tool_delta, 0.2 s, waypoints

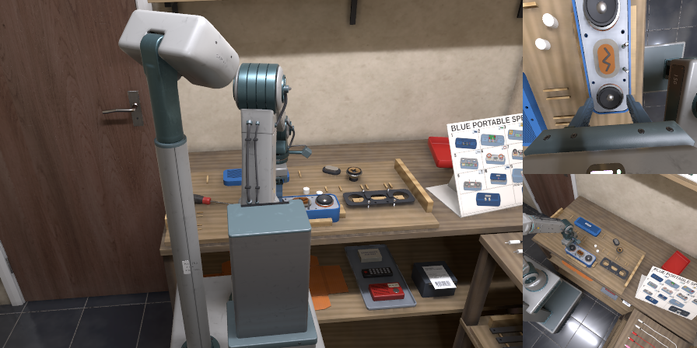R 32 712 1131, 0 100 0, 8 0 -100, 60. Base. Camera 820, -1 49 87, 100 2 0

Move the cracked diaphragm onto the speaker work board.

R530502480499500501481 B500500500
